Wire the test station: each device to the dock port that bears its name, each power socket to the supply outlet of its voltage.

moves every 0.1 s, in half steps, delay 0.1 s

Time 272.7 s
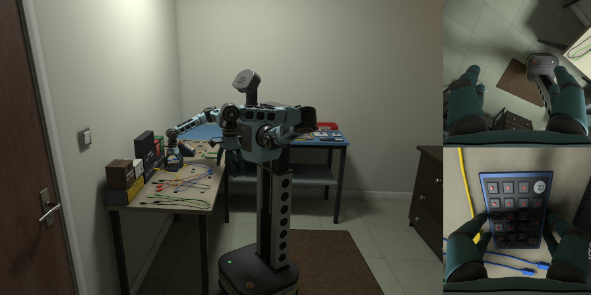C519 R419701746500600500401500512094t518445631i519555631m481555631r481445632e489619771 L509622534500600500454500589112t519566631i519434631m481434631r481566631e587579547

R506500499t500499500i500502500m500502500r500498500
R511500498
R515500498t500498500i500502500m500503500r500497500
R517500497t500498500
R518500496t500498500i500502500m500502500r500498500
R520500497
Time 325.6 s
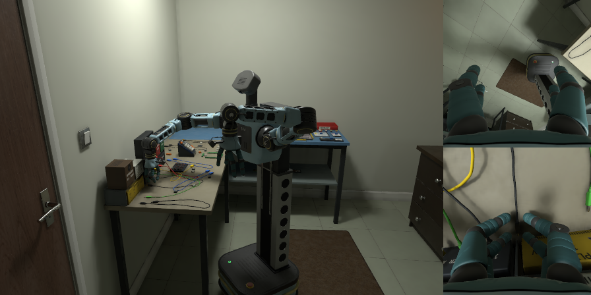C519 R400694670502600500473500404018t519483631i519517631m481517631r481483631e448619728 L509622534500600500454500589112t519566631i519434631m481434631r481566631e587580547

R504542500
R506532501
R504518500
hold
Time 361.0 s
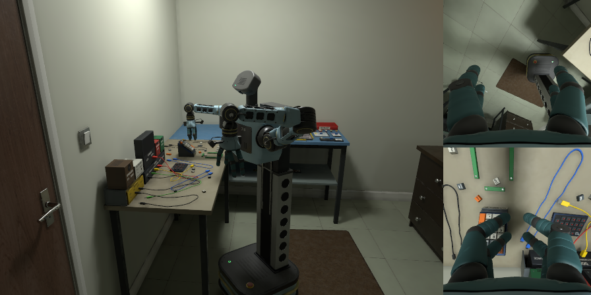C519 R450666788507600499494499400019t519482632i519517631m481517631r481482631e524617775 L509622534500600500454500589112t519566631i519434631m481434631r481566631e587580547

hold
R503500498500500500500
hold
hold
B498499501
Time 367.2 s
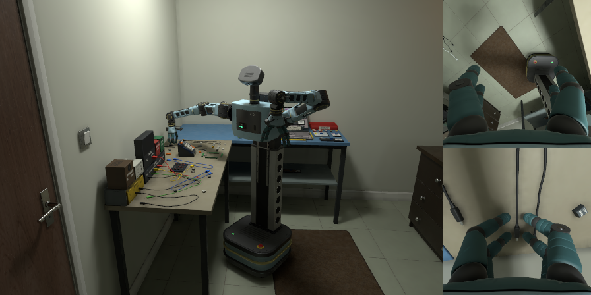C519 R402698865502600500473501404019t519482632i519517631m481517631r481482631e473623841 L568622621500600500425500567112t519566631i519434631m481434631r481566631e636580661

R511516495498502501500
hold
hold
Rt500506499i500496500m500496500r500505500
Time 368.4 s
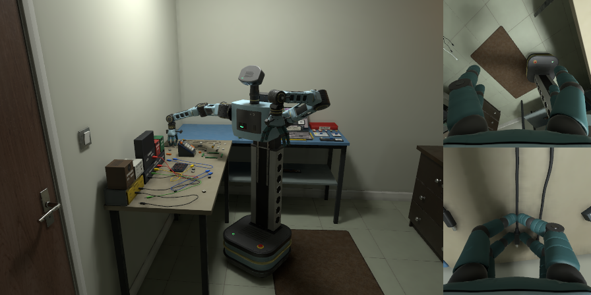C519 R401702866502600500472500404000t519493629i519507628m481511630r481489630e472625840 L568622621500600500425500567112t519566631i519434631m481434631r481566631e636580661

hold
Rm500480490r500520490
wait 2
R512486493t500511495i500483491m500478489r500522489
R512468493t500514493i500478487m500473485r500527485
R513444494t500523484i500466473m500461470r500539470
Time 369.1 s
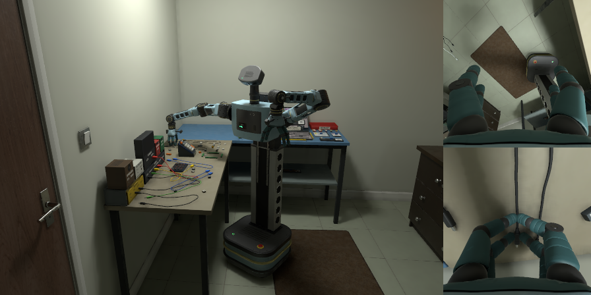C519 R401702866502600500473500404000t519494629i519506628m481511630r481489630e472624840 L568622621500600500425500567112t519566631i519434631m481434631r481566631e636580661

R516424492t500527481i500462467m500458464r500543464
R526408489r500543463e520486514
R536398485500500500500t500526481i500463467m500458463
R541398487
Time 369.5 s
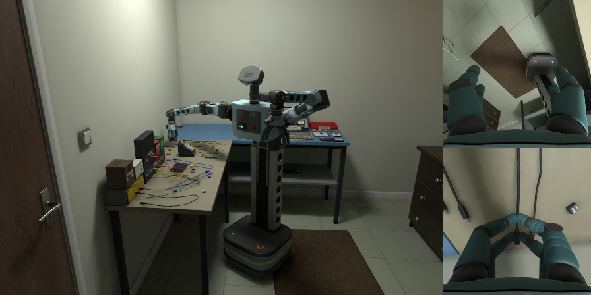C519 R403690865502600500473500404000t519495628i519505628m481510630r481490630e477621844 L568622621500600500425500567112t519566631i519434631m481434631r481566631e636580661

R539408488
R531428490
R523448491
R515472493
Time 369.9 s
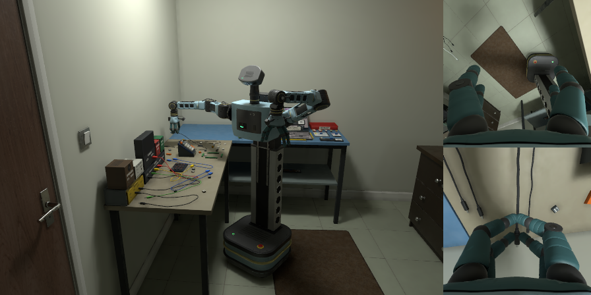C519 R408674863501600500472500404000t519495628i519505628m481510630r481490630e486618848 L568622621500600500425500567112t519566631i519434631m481434631r481566631e636580661

R510488496
hold
hold
hold
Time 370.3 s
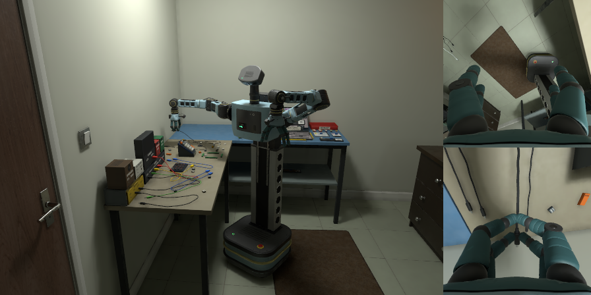C519 R410670863502600500472500404000t519495628i519505628m481510630r481490630e487617849 L568622621500600500425500567112t519566631i519434631m481434631r481566631e636579661

R503500498
R502500496 B500500499
R500500493 B500500498
R498500492500498500500 B501501496
R495500489 B501501495
R494500487500496500500 B501501494
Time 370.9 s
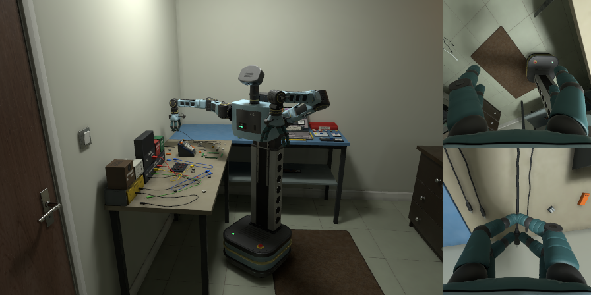C519 R410670863502600500472500404000t518495628i519505628m481510630r481490630e487617849 L567622621500600500426500567112t519566631i519434631m481434631r481566631e636580660

R492500484 B501501493
R490502483500496500500 B501502491
R487500480500496500500 B501502490
R487500475500494500500 B502502489
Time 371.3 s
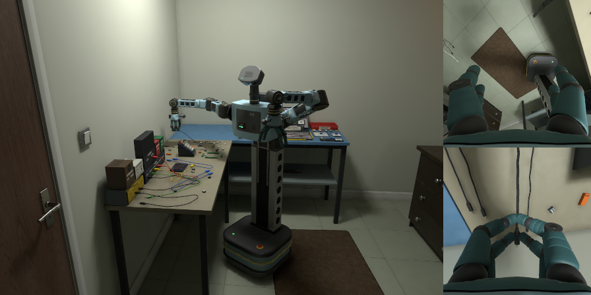C519 R410670863502600500472501404000t518495628i519505628m481510630r481490630e487617849 L565622620500600500427500569112t519566631i519434631m481434631r481566631e634580658

R484500474 B502502488
R482500471498494501500 B502502487
R479500470498494501500 B502502487
R481500469499492503500 B502502486
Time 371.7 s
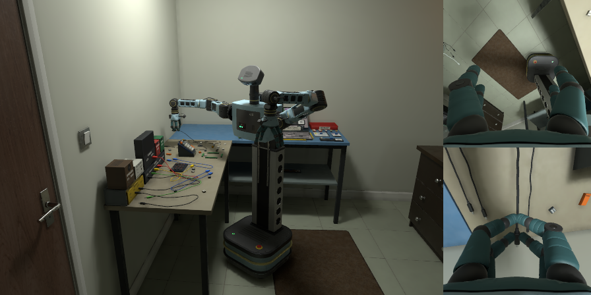C519 R410670863502600500472501404000t518495628i519505628m481510630r481490630e487617849 L560622619500600500430500571112t519566631i519434631m481434631r481566631e630580655

R477500467501492502500 B502502485
R478500464500492500500 B502502484
R475500464500492500500 B502503484
R475500464500492500500 B503503483
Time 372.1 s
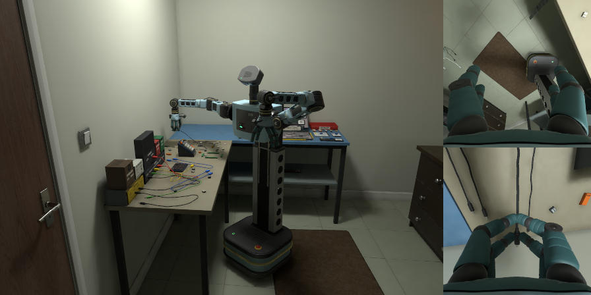C519 R410670864502600500472501404000t518495628i519505628m481510630r481490630e488617850 L554622618500600500433500574112t519566631i519434631m481434631r481566631e626580651

R474500462500492500500 B503503483
R473500460500492500500 B503503482
R472500458498492501500 B502503482
R473500460498492501500 B502503482
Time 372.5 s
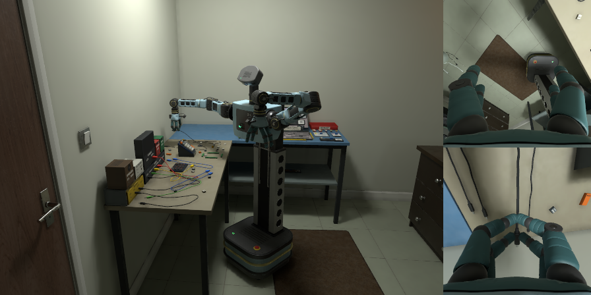C519 R410670864502600500472501404000t518495628i519505628m481510630r481490630e488616850 L547622617500600500437500577112t519566631i519434631m481434631r481566631e620580646

R473500460498490501500 B503503482
R472500458500490500500 B503503482
R472500458500490500500 B503503482
R472500458500492500500 B502503482
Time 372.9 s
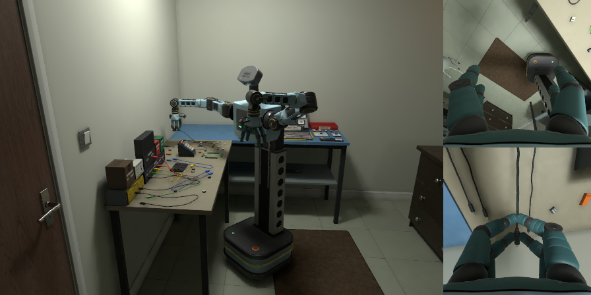C519 R411670864502600500472500404000t518495628i519505628m481510630r481490630e488616851 L540622617500600500441500581112t519566631i519434631m481434631r481566631e614580642

R475500459500492500500 B503503482
R476500461500492500500 B503502482
R476500461498492501500 B503502483
R474500462498492501500 B502503484
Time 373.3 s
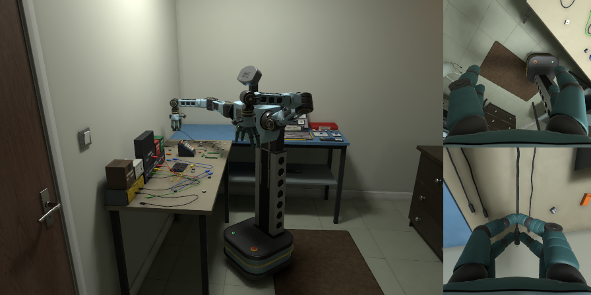C519 R411670864502600500471501404000t518495628i519505628m481510630r481490630e488616851 L532622617500600500445500584112t519566631i519434631m481434631r481566631e608580638

R476500465499492503500 B502503484
R480498463501492502500 B502502485
R481498465500492500500 B502502486
R480500468500492500500 B502502487
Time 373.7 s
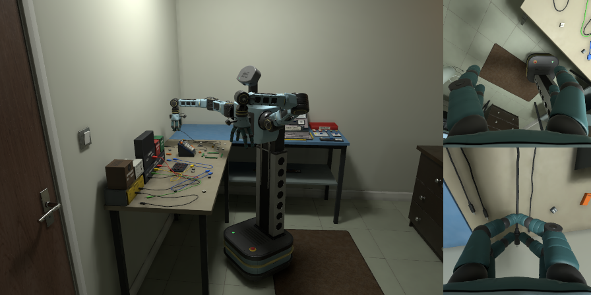C519 R411670864501600500471500404000t519495628i519505628m481510630r481490630e489616851 L526622617500600500450500586112t519566631i519434631m481434631r481566631e603580635

R482500471500494500500 B502502487
R483500473500494500500 B502502488
R486500473 B501502489
R489498474500496500500 B501502490
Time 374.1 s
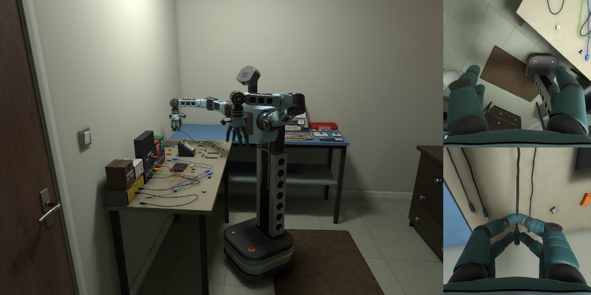C519 R411670864502600500471500404000t519495628i519505628m481510630r481490630e488616851 L521622618500600500452500588112t519566631i519434631m481434631r481566631e598580632

R491498477500496500500 B501502491
R493498481 B501501493
R494500483500496500500 B501501494
R496500486 B501501495
